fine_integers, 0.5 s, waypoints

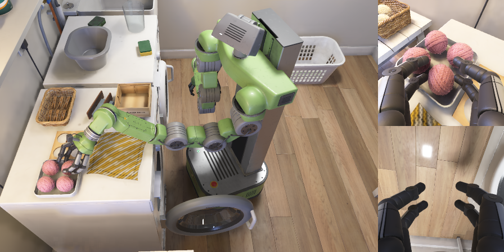R 9 -482 421, -1 -3 -100, 99 -17 0, 50, tips 18 -33 146, 18 33 147, -18 33 147, -18 -33 146. L 813 135 911, 79 23 -57, 28 -96 0, 40, tips 18 28 147, 18 -28 147, -18 -31 148, -18 32 148. Base. Camera 585 845 1914, -22 -57 -79, -93 36 0
949,-48161,42108,23882,20094,-373,5039,1842,-3349,14641,1842,3290,14691,-1842,3291,14691,-1842,-3284,14633,81294,13481,91129,-26504,-3779,-13840,3958,1814,2769,14685,1842,-2789,14681,-1842,-3134,14763,-1842,3174,14770,0,0,0

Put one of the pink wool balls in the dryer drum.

931,-48168,42096,23882,20095,-360,5056,1842,-3350,14636,1842,3324,14696,-1842,3325,14696,-1842,-3351,14697,79890,13442,93655,-26507,-3778,-13825,4017,1818,2795,14691,1842,-2827,14688,-1842,-1893,14446,-1842,1805,14456,-10,-11,0
